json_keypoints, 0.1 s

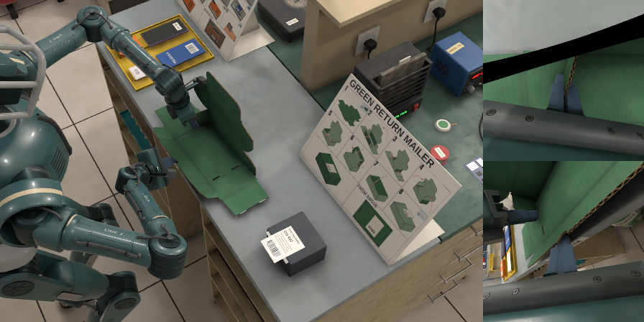R 417 -16 884, 67 50 -55, 1 -75 -67, 0. L 523 92 877, 28 -2 -96, -1 -100 2, 2. Base. Camera 247 -1022 2278, 21 54 -82, 93 -38 -1
{"right": {"points": [336.4, -75.9, 949.9, 417.1, -8.8, 890.8, 417.3, -23.7, 877.5]}, "left": {"points": [489.7, 94.6, 992.6, 522.8, 80.8, 877.6, 523.0, 103.2, 877.1]}, "base": [0.0, 0.0, 0.000]}

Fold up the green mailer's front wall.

{"right": {"points": [360.8, -74.5, 974.2, 437.2, -6.0, 911.1, 437.1, -21.1, 898.0]}, "left": {"points": [492.1, 95.5, 979.9, 523.8, 85.3, 864.2, 523.8, 105.3, 864.2]}}
